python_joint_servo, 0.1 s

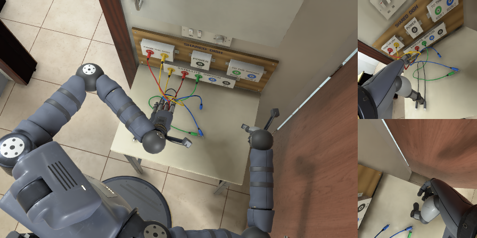R joints 49 53 -49 93 62 -78 116, 599 -294 146, 22 66 -72, 26 -75 -61, 11, tips 18 29 106, 18 65 108, 6 44 74, -10 41 66, -22 40 59. L joints 77 6 -93 112 44 -115 123, 432 -35 180, 4 0 -100, -91 -40 -4, 96, tips 3 -1 124, 27 -143 97, 3 -135 117, -16 -138 104, -36 -121 89. Torso joints 702. Base. Camera 149 -267 1368, 26 17 -95, 54 -84 0
right.servo_j([0.864, 0.931, -0.862, 1.617, 1.074, -1.357, 2.029])
right.gripper.move(0.011)
right.move_thumb(0.018, 0.029, 0.106)
right.move_index(0.018, 0.065, 0.108)
right.move_middle(0.006, 0.044, 0.074)
right.move_ring(-0.010, 0.041, 0.066)
right.move_little(-0.022, 0.040, 0.059)
left.servo_j([1.347, 0.101, -1.615, 1.959, 0.769, -2.006, 2.146])
left.gripper.move(0.096)
left.move_thumb(0.003, -0.001, 0.124)
left.move_index(0.027, -0.143, 0.097)
left.move_middle(0.003, -0.135, 0.117)
left.move_ring(-0.016, -0.138, 0.104)
left.move_little(-0.036, -0.121, 0.089)
torso.move(0.702)
base.move(0.000, 0.000, 0.000)

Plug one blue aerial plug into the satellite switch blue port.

right.servo_j([0.863, 0.932, -0.862, 1.618, 1.075, -1.357, 2.029])
right.move_thumb(0.018, 0.028, 0.107)
right.move_index(0.017, 0.066, 0.108)
right.move_little(-0.021, 0.040, 0.059)
left.servo_j([1.347, 0.099, -1.616, 1.959, 0.768, -2.008, 2.146])
left.move_thumb(0.004, -0.004, 0.124)
left.move_index(0.026, -0.144, 0.097)
left.move_middle(0.004, -0.135, 0.117)
